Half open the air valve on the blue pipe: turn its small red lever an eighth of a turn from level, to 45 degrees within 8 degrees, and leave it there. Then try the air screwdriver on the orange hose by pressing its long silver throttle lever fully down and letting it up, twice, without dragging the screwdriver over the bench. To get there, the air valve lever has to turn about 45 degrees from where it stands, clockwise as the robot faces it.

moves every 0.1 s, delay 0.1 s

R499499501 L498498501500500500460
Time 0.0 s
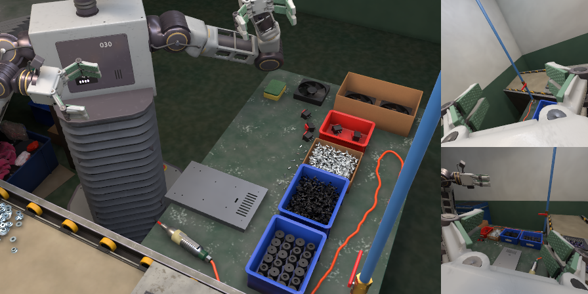C545 R420672474599509488486535407112e306749491 L528642500524507403405521478112e541725598

L499501498499499502460
L501506492497498506460
L503511486496496511460
L505515481494495515469
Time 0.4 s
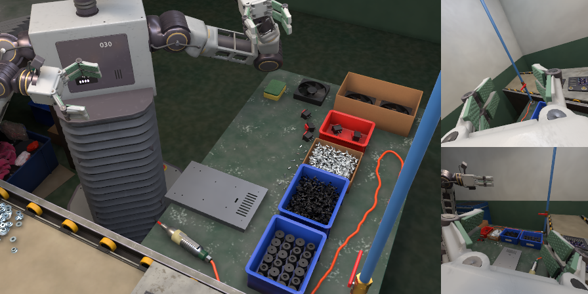C545 R420672474599509488486535407112e306749491 L529645498526506404404514475065e540726598

L505518479493494516500
L505518478493494517500
L505517478493494517500
L505518478494494517500
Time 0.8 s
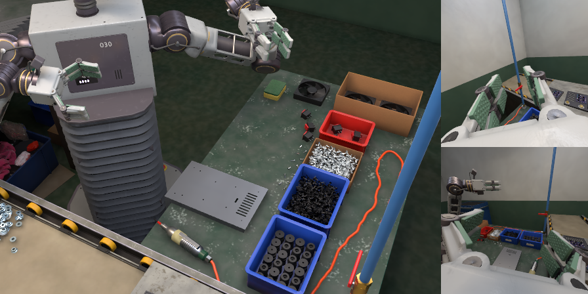C545 R420672474599509488486535407112e306749491 L532652488533504406406487467045e539729598

L505519477494494516500
L506519477493494516500e502496498
L506519477493494517500e504494498
L506519477493495517500
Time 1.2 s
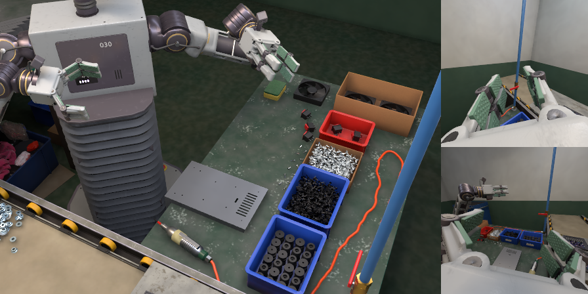C545 R420672474599509488486535407112e306749491 L535661477540504409416462461045e540729597

L506519476493495517500
L507520475494494517500
L507520475494494516500
L507520474493494516500e508484489
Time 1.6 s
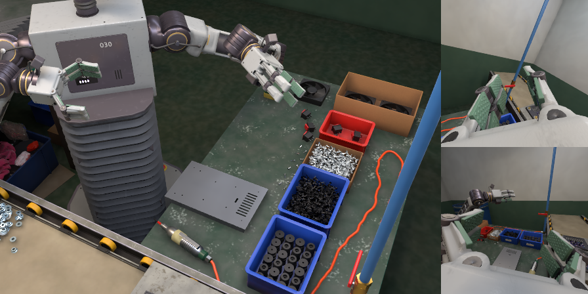C545 R420672474599509488486535407112e306749491 L539670466547506412432438460045e542725594

L507520474493494517500
L507520474494495517500e508479486
L506518477495495514500e508479489
L504514483496496511500e505486489
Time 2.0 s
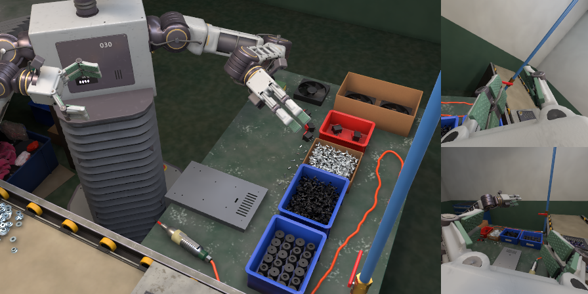C545 R420672474599509488486535407112e306749491 L542680454552510415453420462045e545718589

L503510487496497509500e503493489
L503509487496498508500e504486492
L502508487497498507500e505480493
L501505491498499505500e504480495
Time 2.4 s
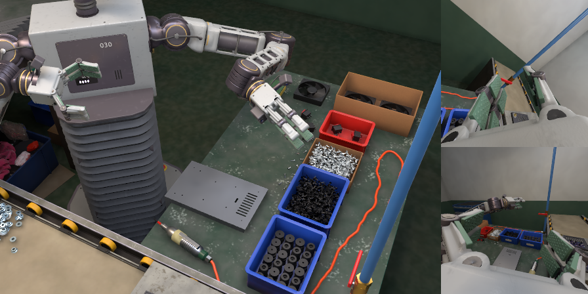C545 R420672474599509488486535407112e306749491 L545686448555512417466413465045e547712585

L500503494499500504500e503484497
L501503496499499503500e502489496
L501502496499499503500e501491494
L500503495499499503500e501493494
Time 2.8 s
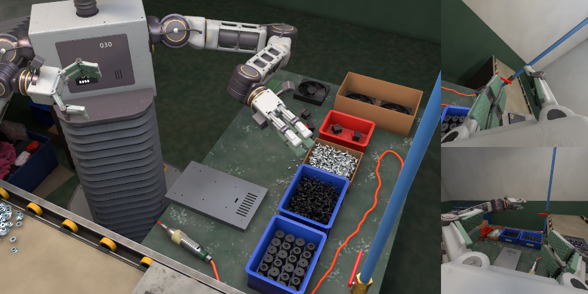C545 R420672474599509488486535407112e306749491 L546688444556514418472410466045e548704583

L501503495499499503500e501492494
L502503496499499503500e501491495
L501503496499499503500e501491494
L500503495499500503500e500493492
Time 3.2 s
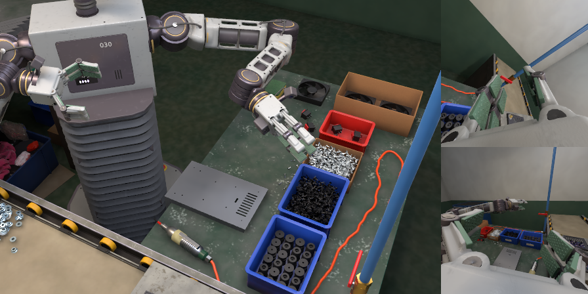C545 R420672474599509488486535407112e306749491 L547690442556515419477408467045e549700582

L500503494499500503500e501494494
L501504494499499503500e501493492
L502504494498498504500e501494492
L502504492498498504500e501495490
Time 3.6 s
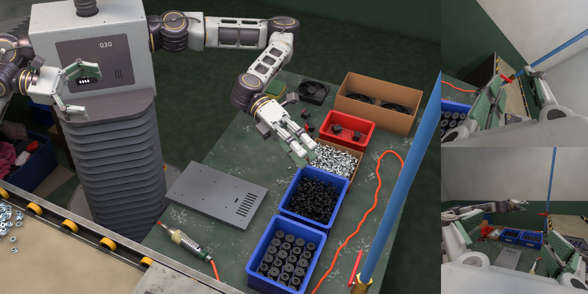C545 R420672474599509488486535407112e306749491 L548692439557516419482407468045e549697580

L501505492498499504500e500495489
L502505492498499504500e500495490
L502505492499499504500e500496489
L502505492499499504500e500498489
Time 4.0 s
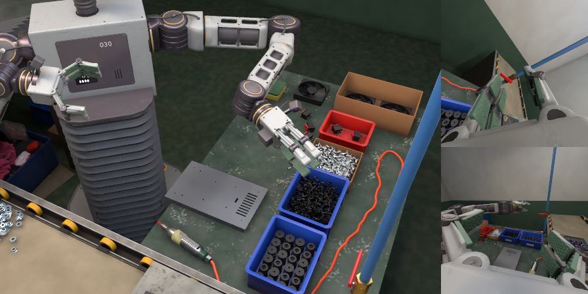C545 R420672474599509488486535407112e306749491 L549695435557518420488405471045e549694577

L502505492498498504500e500499489
L505511484497497508500e499498481
L510520471495496513500e497501471
L514526462494495515500
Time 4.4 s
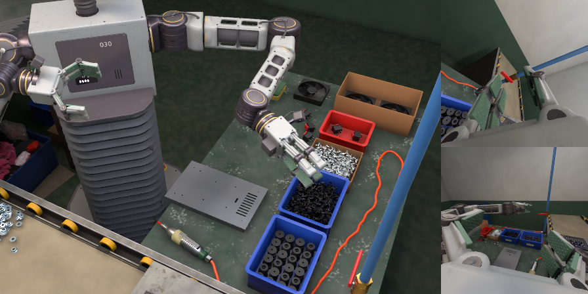C545 R420672475599509488486535407112e306749491 L552700429558521421499403474045e549693572

L517529459494495515500
L518526460495495513500
R498498502 L518522463496496511500
L516516470496497508500
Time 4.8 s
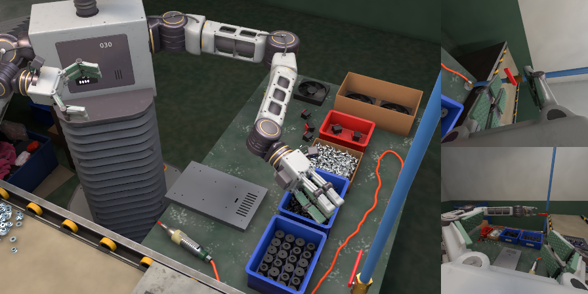C545 R420672474599509488486535407112e306749491 L560712411559527424521404482045e545696556

L514512478498499505500
L509506487499500502500
hold
hold
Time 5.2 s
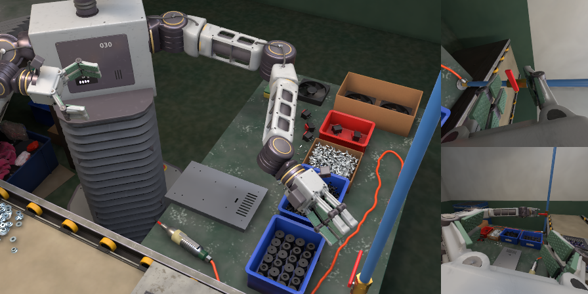C545 R420672474599509488486535407112e306749491 L565717402559528424527405486045e542699547

hold
hold
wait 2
L498496501
hold
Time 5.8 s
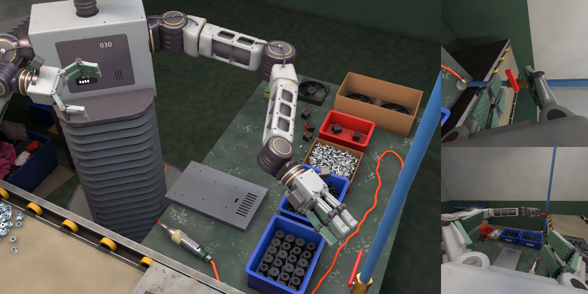C545 R420672474599509488486535407112e306749491 L565717402559528424527405486045e542700547

L498496501
hold
hold
L502502496500500500489
L507507490
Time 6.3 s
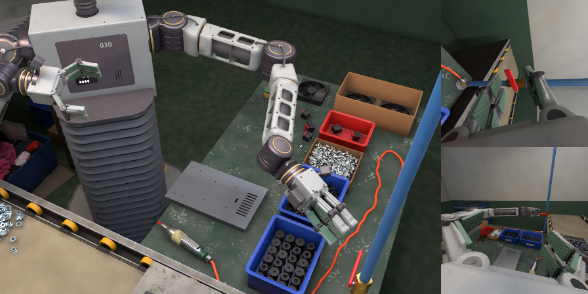C545 R420672474599509488486535407112e306749491 L565716402559528424527405486045e542700547

L511511485
L513512482
L513511482
L512509483
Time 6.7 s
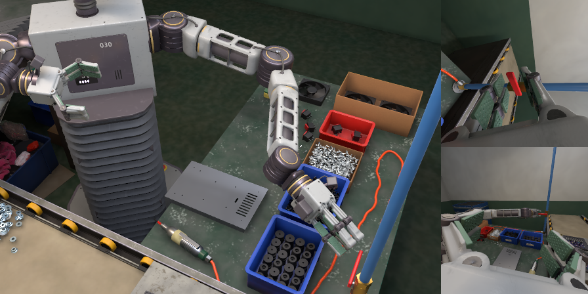C545 R420672474599509488486535407112e306749491 L570721396559528424527405485034e539702541

L510506487
L507503491
L503500496
L500498499
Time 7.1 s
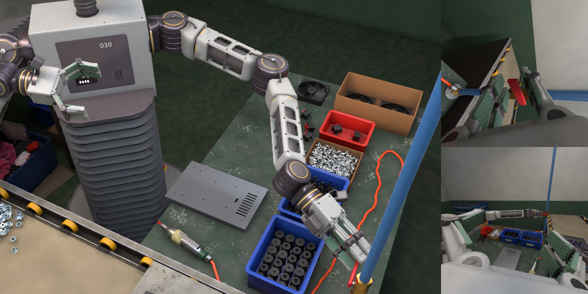C545 R420672474599509488486535407112e306749491 L575725389559528424527405485034e535703534

hold
L499497501500500500473
hold
hold
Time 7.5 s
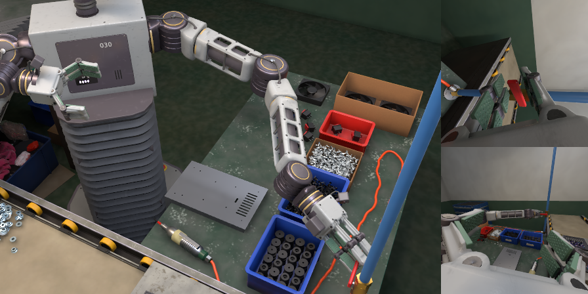C545 R420672474599509488486535407112e306749491 L575725389559528424527405485034e535703533

hold
hold
hold
hold
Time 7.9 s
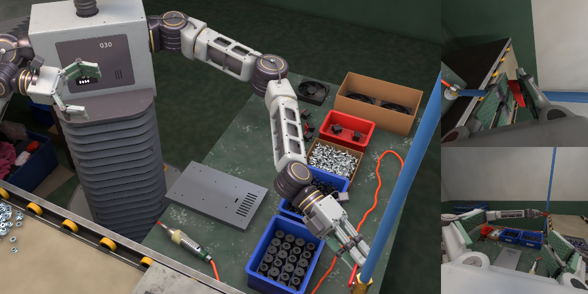C545 R420672474599509488486535407112e306749491 L575725389559529424527405485018e535703533

hold
L498495501504500498500
L498491500509500496500
L498487500515500492500
L497484499519500490500
L497484498519500489500
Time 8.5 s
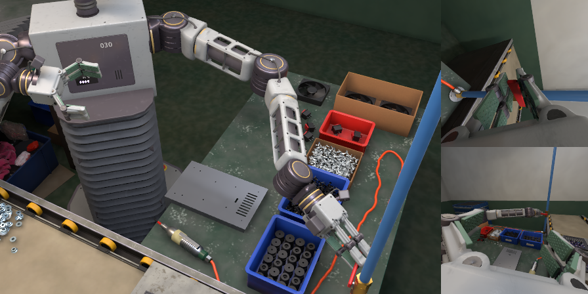C545 R420672474599509488486535407112e306749491 L575723389560533428523406476018e534701532

L496481498519501489500
L495482497519501489500
L495482496519501489500
L494483495519501489500
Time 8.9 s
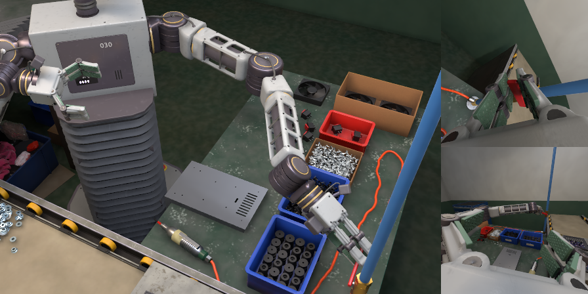C545 R420672474599509488486535407112e306749491 L575718388566543438512413452018e529695525

L494484494519501489500
L494485494518501490500
L494487494517501491500
L494489495514501492500
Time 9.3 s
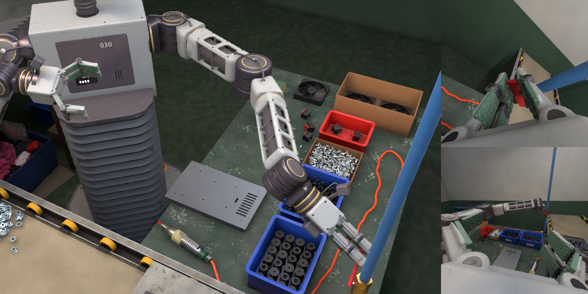C545 R420672475599509488486535407112e306749491 L574714385572548450501427432018e520691515

L495491496510501494500
L496493498506501496500
L496494499
hold
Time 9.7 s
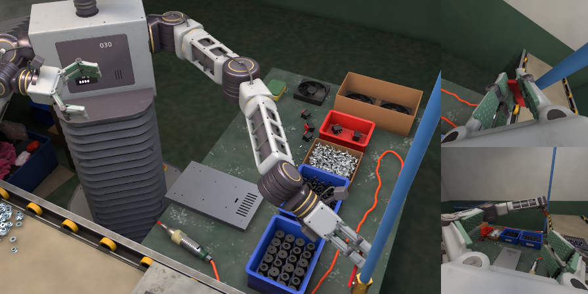C545 R420672474599509488486535407112e306749491 L573712384575549456497437423018e512689509

hold
R506509496500501503460 L497497499502501498513
R514521491500502507460
R522531487501503510460 L497498499502501499500
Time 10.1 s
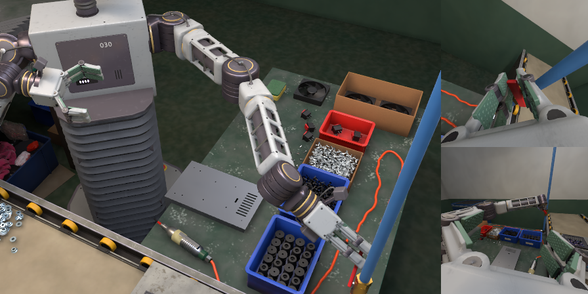C545 R422675473598512487484534407109e306749490 L573712383575549456495437422025e512689508

R526538485501504512460 L497498502
R528540485501504513460 L493494506
R528541485501504514480 L487489511
R527541485501505514500 L479484515
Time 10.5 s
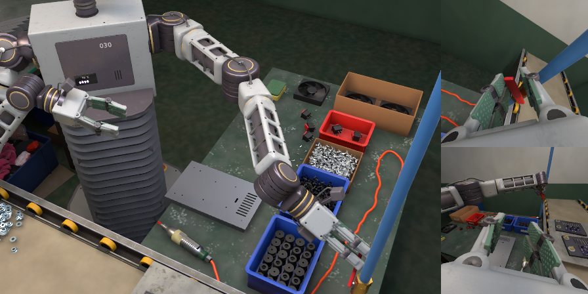C545 R434692466594530483473532409045e310747487 L570711384575549456495438421031e512688509

R526542485501505514500 L475481517500500500540
R526542485501505514500e523499492 L472480517500500500540
R526542484501504513500 L472481516500500500540
R525543485501504513500 L474482515500500500540
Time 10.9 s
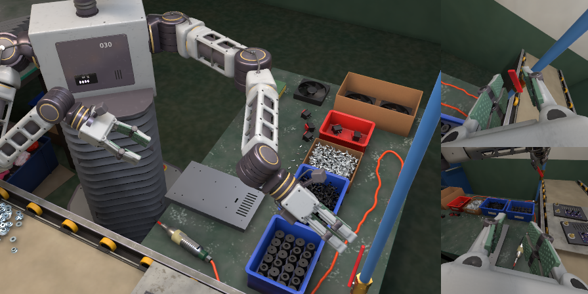C545 R446711459584548477461526412045e318745483 L560703390575549456494438422048e521685516

R524543485501505514500 L476483514501500500540
R524543486501505514500 L480485512501500501535
R524544486501505514500 L485489509e499492500
R523544487501505513500 L492494506500499500500e497495497
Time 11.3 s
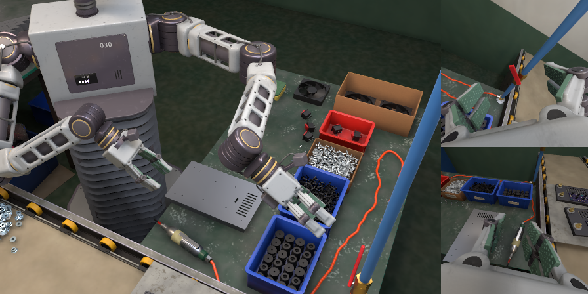C545 R458730453571565473451519415045e329744480 L551698396575549456494439421112e524683520

R521545487501504513500
R520546488501504513500 L498498501
R518546490501505513500
R515545492501504513500
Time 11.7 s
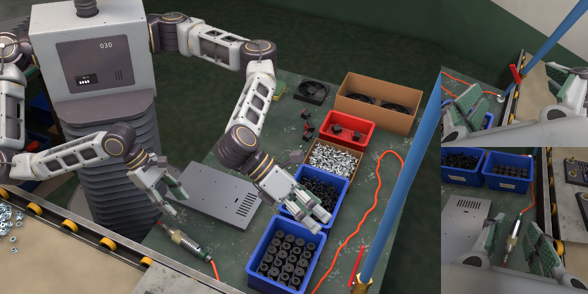C545 R467750447555578470443510418045e341742479 L550697396575549456495439421112e524681520

R510541494501504512500
R505534497501503509500
R502525499500502506500
R500512500500501503500
